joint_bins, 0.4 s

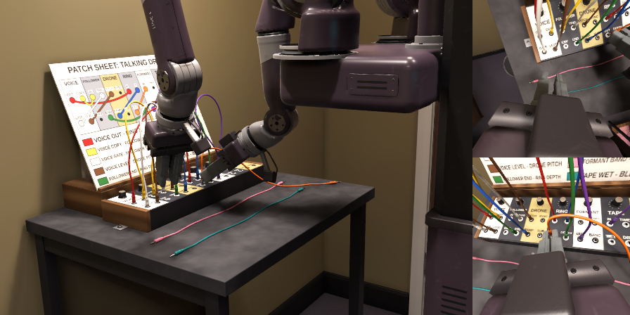R joints -37 45 70 69 21 -57 2, 437 12 72, 77 20 -60, 26 -97 0, 6. L joints 12 41 32 119 -26 -35 -12, 384 200 120, 37 -18 -91, -42 -91 1, 15. Torso joints 842. Base. Camera -352 953 409, 58 -78 -24, -80 -59 -3

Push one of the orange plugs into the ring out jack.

131 130 127 126 125 129 127 0 128 128 128 128 128 128 128 41 128 128 128 128
